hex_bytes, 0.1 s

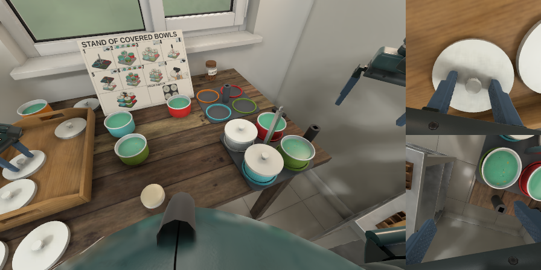R 390 245 306, 0 100 0, -78 0 62, 110. L -597 460 303, 0 100 0, -14 0 -99, 45. Base. Camera 493, 0 74 67, 100 0 0

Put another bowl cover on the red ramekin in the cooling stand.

800800800800800800000800800800800800800E04800800800
